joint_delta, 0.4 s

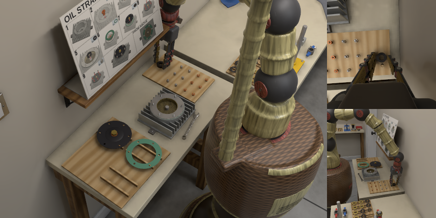R joints -5 15 58 71 14 40 -121, 578 93 33, -7 15 -99, 90 43 0, 40. Torso joints 261. Camera -601 755 1329, 56 -32 -77, -47 -88 3

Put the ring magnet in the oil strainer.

R500500500500499501501489
